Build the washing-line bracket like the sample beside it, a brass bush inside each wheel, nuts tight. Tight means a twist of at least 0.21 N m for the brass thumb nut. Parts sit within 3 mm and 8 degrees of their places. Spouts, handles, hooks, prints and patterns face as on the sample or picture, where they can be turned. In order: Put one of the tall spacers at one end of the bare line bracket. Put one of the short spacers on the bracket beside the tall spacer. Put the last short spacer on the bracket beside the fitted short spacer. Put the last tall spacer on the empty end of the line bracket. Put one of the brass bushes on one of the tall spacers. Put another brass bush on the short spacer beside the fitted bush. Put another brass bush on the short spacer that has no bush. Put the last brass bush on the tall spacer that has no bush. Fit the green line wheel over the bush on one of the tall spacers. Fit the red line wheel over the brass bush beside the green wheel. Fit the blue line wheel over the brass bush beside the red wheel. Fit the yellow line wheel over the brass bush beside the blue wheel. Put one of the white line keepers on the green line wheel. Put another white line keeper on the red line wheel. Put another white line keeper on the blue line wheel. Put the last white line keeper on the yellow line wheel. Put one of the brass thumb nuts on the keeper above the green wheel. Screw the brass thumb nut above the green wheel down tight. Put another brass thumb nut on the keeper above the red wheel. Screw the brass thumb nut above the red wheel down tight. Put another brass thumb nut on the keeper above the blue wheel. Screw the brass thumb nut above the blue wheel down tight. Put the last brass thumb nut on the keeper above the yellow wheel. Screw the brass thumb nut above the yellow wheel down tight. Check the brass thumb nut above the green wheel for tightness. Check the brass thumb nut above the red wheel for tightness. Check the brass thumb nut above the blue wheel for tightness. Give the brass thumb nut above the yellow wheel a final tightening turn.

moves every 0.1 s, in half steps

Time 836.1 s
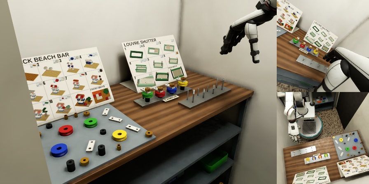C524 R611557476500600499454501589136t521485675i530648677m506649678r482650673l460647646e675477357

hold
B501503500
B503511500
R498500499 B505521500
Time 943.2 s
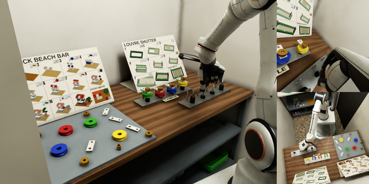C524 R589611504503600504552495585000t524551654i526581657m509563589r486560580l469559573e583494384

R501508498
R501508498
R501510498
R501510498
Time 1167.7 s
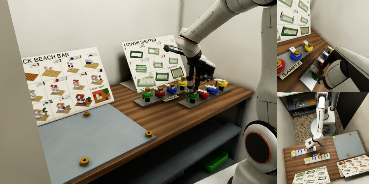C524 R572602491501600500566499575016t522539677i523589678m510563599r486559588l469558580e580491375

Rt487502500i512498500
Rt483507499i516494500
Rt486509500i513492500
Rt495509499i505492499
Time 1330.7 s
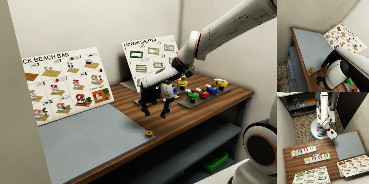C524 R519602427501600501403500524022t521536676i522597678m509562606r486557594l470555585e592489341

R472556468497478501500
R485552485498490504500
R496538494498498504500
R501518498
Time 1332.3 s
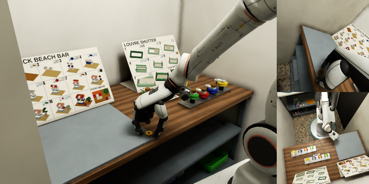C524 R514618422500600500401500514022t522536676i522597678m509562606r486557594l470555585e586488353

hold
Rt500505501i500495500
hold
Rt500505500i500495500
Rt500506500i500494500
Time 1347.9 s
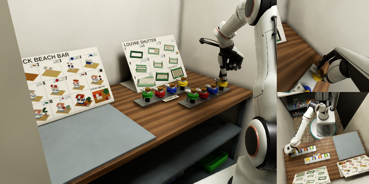C524 R621602531501600500566499575000t504551677i539579678m509563598r486560588l469557580e592505404

Rt510507500i495493499
Ri496494498
Rt511505500i496495498
Rt511506498i494495497
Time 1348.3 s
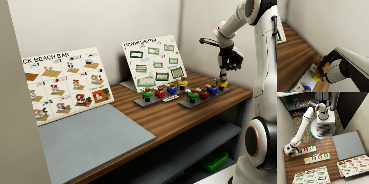C524 R621602531501600500566499575000t506550678i536580678m509563598r486560588l469557580e592505404

Rt513506498i493495497
Rt514507498i493494497
Rt513508497i493493497
Rt512510497i494491497
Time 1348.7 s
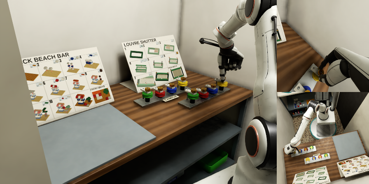C524 R621602531501600500566499575008t514545677i528585679m509563598r486560588l469557580e592505404

Rt511511497i496490497
Rt505499500i497501500
Rt503496500i499504500
Rt501495500i500505500
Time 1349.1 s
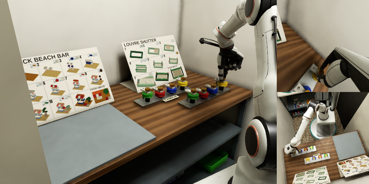C524 R621602531501600501566499575012t521542677i522588679m509563598r486560588l469557580e592505404

Rt497497500i504503500
Rt489501500i510500500
Rt483506500i515495500
Rt484509500i514492500
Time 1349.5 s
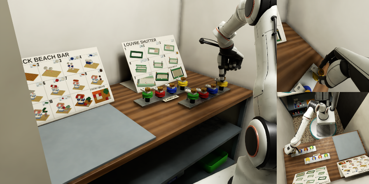C524 R621602531501600500566499575013t511541678i533589679m509563598r486560588l469557580e592505404

Rt492509499i507491499
Rt502510499i500490498
Rt508511499i495489497
Rt509510499i494490497
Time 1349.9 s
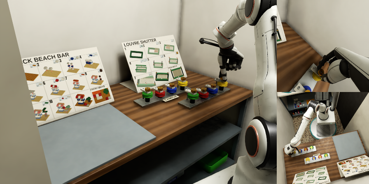C524 R621602531501600500566499575000t505551677i539579678m509563598r486560588l469557580e592505404

Rt509506499i495494498
Rt510506499i495494498
R501498498t512505499i495494498
Rt513506498i494495497
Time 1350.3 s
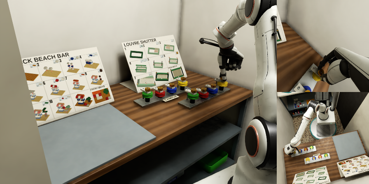C524 R621602531501600500566499575001t507549677i535581679m509563598r486560588l469557580e592505404

Rt513507498i493494497
Rt514508498i493493497
Rt513510497i493492497
Rt511511497i495491497
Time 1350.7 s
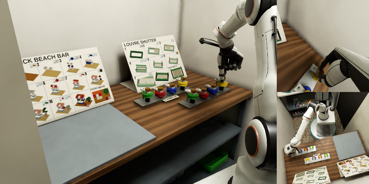C524 R621602531501600501566499575009t517544678i527586679m509563598r486560588l469557580e592505404

Rt508512497i497490497
Rt502498500i498502500
Rt500496500i499505500
Rt497496500i501504500
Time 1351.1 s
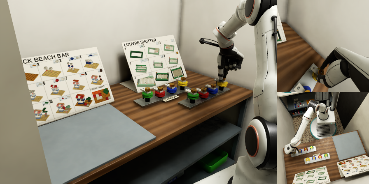C524 R621602531501600500566499575013t523541678i522589679m509563598r486560588l469557580e592505404

Rt491499500i508502500
Rt485504500i514497500
Rt483508500i516493500
Rt489509499i511491499
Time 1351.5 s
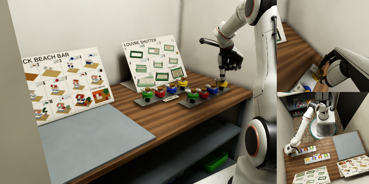C524 R621602531501600500566499575011t507543678i537588679m509563598r486560588l469557580e592505404

Rt498510499i503491499
Rt506511499i496489498
Rt509511499i493489497
Rt510507500i495493498
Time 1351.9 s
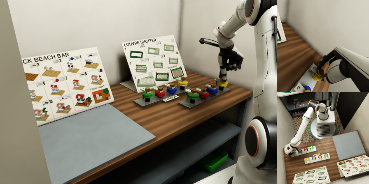C524 R621602531501600500566499575000t505551677i538578678m509563598r486560588l469557580e592505404

Ri495495498
Rt511506499i495495498
Rt512507498i494495497
Rt512507498i493494497
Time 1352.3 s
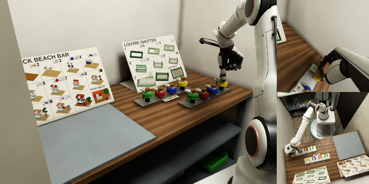C524 R621602531501600500566499575003t509548678i534581679m509563598r486560588l469557580e592505404

Rt513508497i493494497
Rt512509497i493493497
Rt511510497
Rt509511497i496490497
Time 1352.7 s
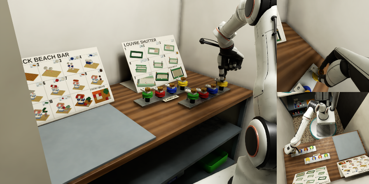C524 R621602531501600500566499575009t518544677i525586679m509563598r486560588l469557580e592505404

Rt503499500i497502500
Rt502496500i498505500
R499498497t501495500i501505500
Rt495497500i505503500
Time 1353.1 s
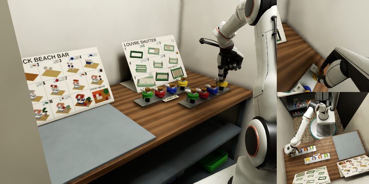C524 R621602531501600501566499575014t522541678i522590679m509563598r486560588l469557580e592505404

Rt488502500i512499500
Rt483507500i516494500
Rt486509500i514492500
Rt494509499i506491499
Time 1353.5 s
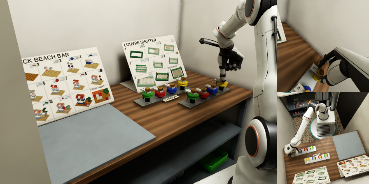C524 R621602531501600500566499575008t504545678i540586679m509563598r486560588l469557580e592505404

Rt503510499i498490498
Rt508511498i493489497
Rt510507500
hold
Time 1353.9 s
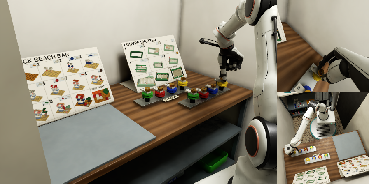C524 R621602531501600500566499575000t505551677i537579678m509563598r486560588l469557580e592505404

Rt510506499i496494498
Rt511506499i494495498
Rt513506498i493495497
Rt514507498i493494497
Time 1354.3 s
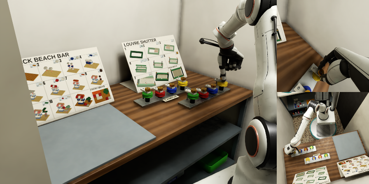C524 R621602531501600500566499575004t509547677i533583679m509563598r486560588l469557580e592505404

Rt514508497i493493496
Rt513510497i494491497
Rt511511497i495490497
Rt504500500i496501500
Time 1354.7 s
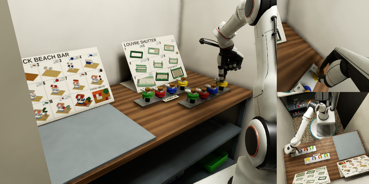C524 R621602531501600500566499575010t521544677i524587679m509563598r486560588l469557580e592505404

Rt501497500i498503500
Rt500495500i500504500
Rt497497499i503503499
Rt490500500i509500500
